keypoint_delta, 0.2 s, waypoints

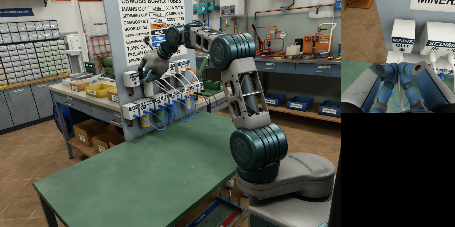R -133 212 1064, -60 64 48, 80 54 27, 2, tips 0 -8 160, 11 0 160, 0 13 160, -12 0 161. Base. Camera 538, -3 34 94, 100 8 0

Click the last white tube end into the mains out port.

R501506501500498503492494501t500513493i483500491m500483491r519500490 B500500500
